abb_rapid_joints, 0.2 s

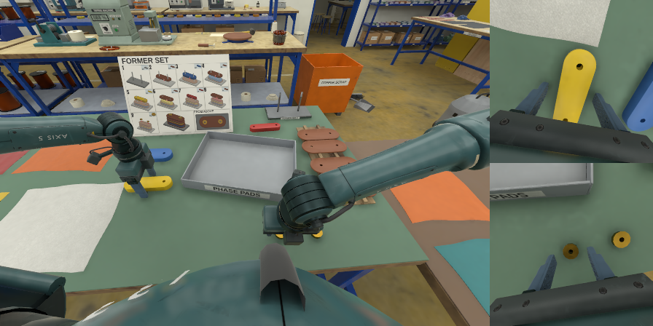R joints 99 21 -117 129 -111 69 -76, 325 -53 876, 21 3 -98, 13 -99 0, 56. L joints 100 66 -121 100 -90 67 -44, 436 368 856, 0 0 -100, 98 21 0, 80. Torso joints 388. Base. Head 8 45. Camera 110 11 1318, 70 10 -71, 14 -99 0
T_ROB_R: MoveAbsJ [99.4,21.4,-116.9,128.8,-110.9,68.9,-75.6], vmax, fine, tool0;
T_ROB_R: g_MoveTo 55.6;
T_ROB_L: MoveAbsJ [100.2,65.8,-121.3,100.5,-89.8,67.4,-44.2], vmax, fine, tool0;
T_ROB_L: g_MoveTo 79.7;
Set_torso [388.2];
Set_base [0.0,0.0,0.0];
Set_head [8.0,45.1];

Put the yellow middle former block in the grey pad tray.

T_ROB_R: MoveAbsJ [98.7,21.2,-117.4,128.3,-111.8,68.6,-75.6], vmax, fine, tool0;
T_ROB_L: g_MoveTo 41.9;
Set_base [-0.1,0.1,0.0];
